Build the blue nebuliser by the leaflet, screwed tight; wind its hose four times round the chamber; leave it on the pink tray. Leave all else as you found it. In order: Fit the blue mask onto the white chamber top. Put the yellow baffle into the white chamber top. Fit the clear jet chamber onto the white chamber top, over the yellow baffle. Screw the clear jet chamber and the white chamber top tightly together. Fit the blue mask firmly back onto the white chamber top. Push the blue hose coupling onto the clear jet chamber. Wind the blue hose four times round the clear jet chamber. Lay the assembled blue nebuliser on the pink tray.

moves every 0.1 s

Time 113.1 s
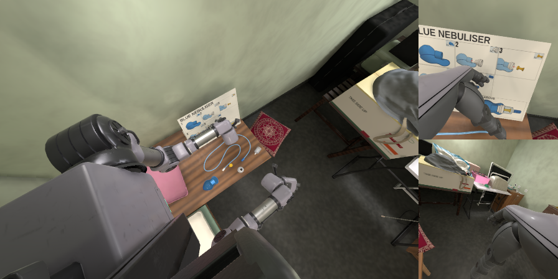C571 R609706264521596519596483476096t515488623i526605624m505606625r484606622l460602603e517645202 L531703350548579539580479444096t515512623i526395624m505394625r484394622l460398603e455648281 E557572

hold
B500498501
B501494505
B502489511
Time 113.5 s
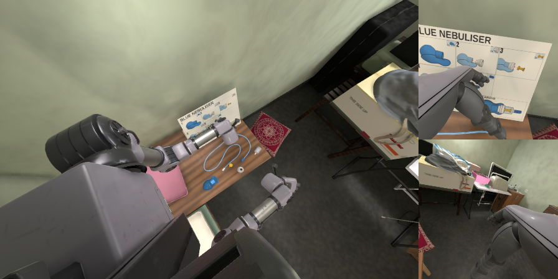C571 R609706264521596519596483476096t515488623i526605624m505606625r484606622l460602603e518645202 L530703350548579539580479444096t515512623i526395624m505394625r484394622l460398603e455648281 E557572

B504483517
B505476523
B506470528
B507465533
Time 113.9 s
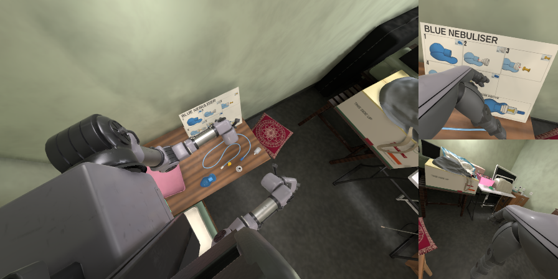C572 R606709257521596519596483476096t515488623i526605624m505606625r484606622l460602603e514649196 L527707343548579539580479444096t515512623i526395624m505394625r484394622l460398603e451652276 E557572

B509460538
B510455543
B511450547
B512446552
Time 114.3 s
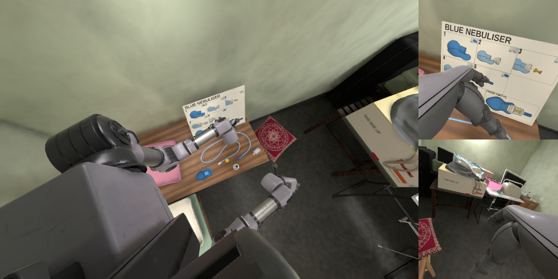C572 R608707260521596519596483477096t515488623i526605624m505606625r484606622l460602603e515647198 L528704345548579539581479445096t515512623i526395624m505394625r484394622l460398603e453650278 E557572

B514442555
B515439558
B516435562
B517431567
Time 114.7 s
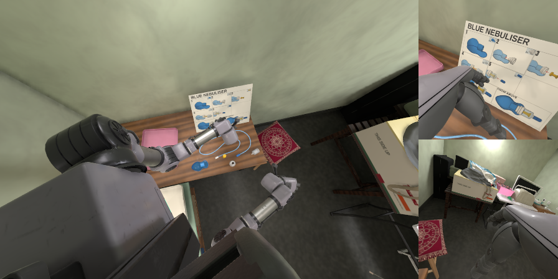C572 R609708261521596519596483478096t515488623i526605624m505606625r484606622l460602603e517648198 L529706345547579540581479446096t515512623i526395624m505394625r484394622l460398603e453651278 E557572

B518429569
B518428569
B519425572
B518425571
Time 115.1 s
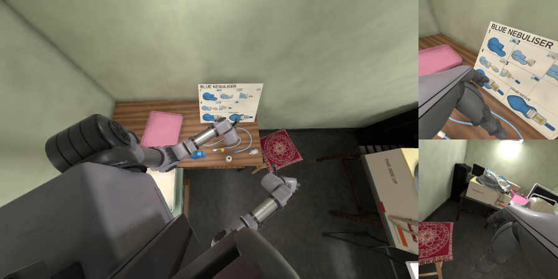C572 R611709266521596519596483478096t515488623i526605624m505606625r484606622l460602603e518649204 L530707350547579540581478446096t515512623i526395624m505394625r484394622l460398603e455652283 E557572

B519425572
B520423574
B520423574
B519425572
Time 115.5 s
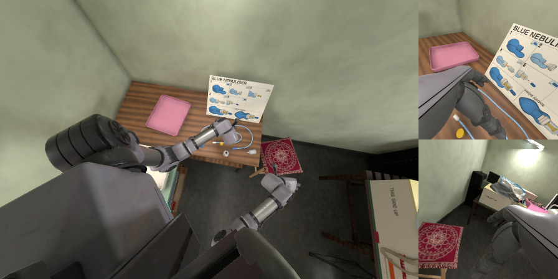C571 R610710258521596519596483479096t515488623i526605624m505606625r484606622l460602603e518650195 L529707341547579540582478447096t515512623i526395624m505394625r484394622l460398603e454653274 E557572

B518427571
B517429569
B517431567
B517431566
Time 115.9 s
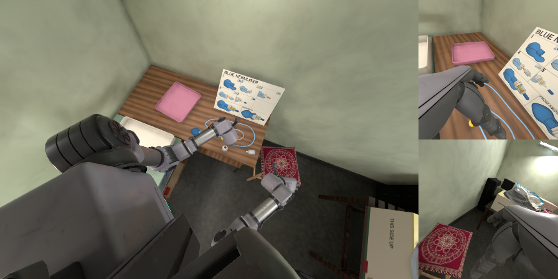C572 R608709262521596519596483478096t515488623i526605624m505606625r484606622l460602603e515649199 L527707345547579540582478446096t515512623i526395624m505394625r484394622l460398603e452652278 E557572

B516435562
B515439558
B514442556
B512446551
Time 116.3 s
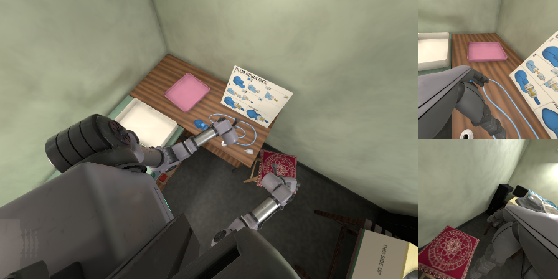C571 R605707261521596519596483477096t515488623i526605624m505606625r484606622l460602603e513647199 L526705346548579540581478446096t515512623i526395624m505394625r484394622l460398603e450650278 E557572

B511451547
B510455543
B509461538
B507466532
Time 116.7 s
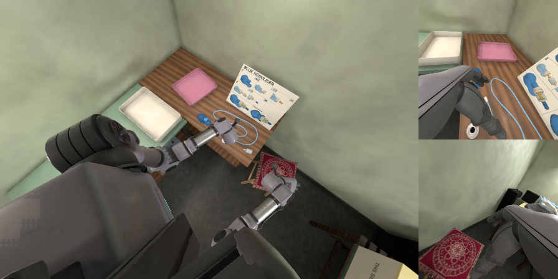C572 R609709260521596519596483476096t515488623i526605624m505606625r484606622l460602603e517648198 L531706345548579539580478444096t515512623i526395624m505394625r484394622l460398603e454652278 E557572

B506471527
B504476522
B503482517
B502489511
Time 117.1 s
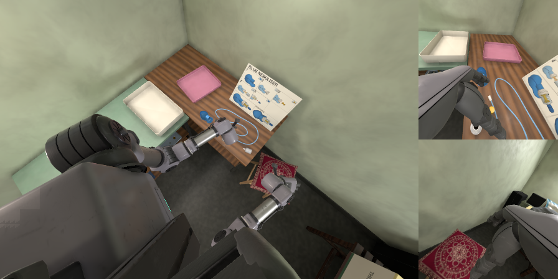C572 R605708260521596519596483476096t515488623i526605624m505606625r484606622l460602603e514648198 L526706345548579539581479445096t515512623i526395624m505394625r484394622l460398603e450651277 E557572

B501495506
hold
hold
hold
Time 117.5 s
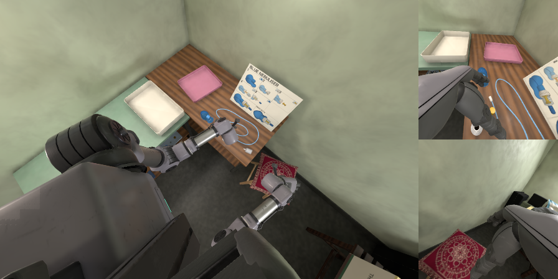C572 R607709257522596519595483475096t515488623i526605624m505606625r484606622l460602603e515649196 L529707343548579539580479443096t515512623i526395624m505394625r484394622l460398603e453652275 E557572

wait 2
Lr500505501
Lr502528499l503515506
Lr505559477l510546501
Lr504558452l513562476
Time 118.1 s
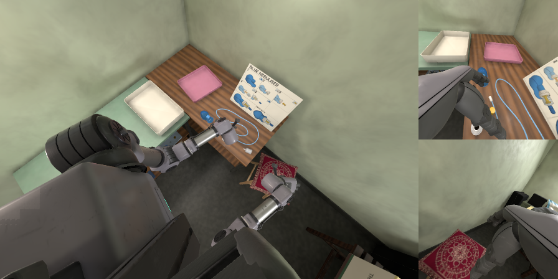C572 R607709257522596519595483475096t515488623i526605624m505606625r484606622l460602603e515649196 L529707343548579539580479444096t515512623i526395624m505394625r487427618l465418610e453652275 E557572

Lr502533448l508545453
hold
Lr500501491l500501481
Lr500500497l500500495
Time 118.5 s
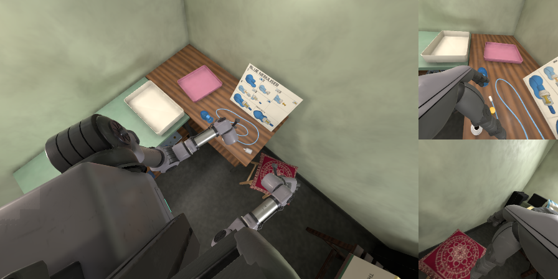C572 R607709257522596519595483475096t515488623i526605624m505606625r484606622l460602603e515649196 L529707343548579539580479444096t515512623i526395624m505394625r489460568l473463563e453652275 E557572

L500500501l500499496
L498498506503500500500
L494495517508501499500
L489490530513502497500
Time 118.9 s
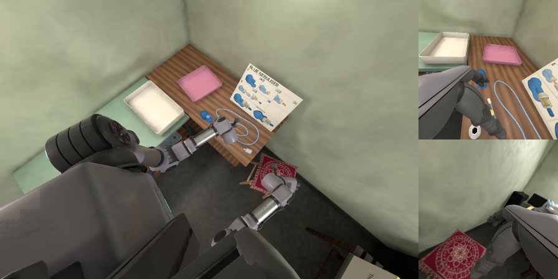C572 R607709257522596519595483475096t515488623i526605624m505606625r484606622l460602603e515649196 L529706346549576542579481442096t515512623i526395624m505394625r489460566l473462560e452652276 E557572

L485483543519503496500
L482474552525505495500
L482465556529509495500
L483457556532514495500
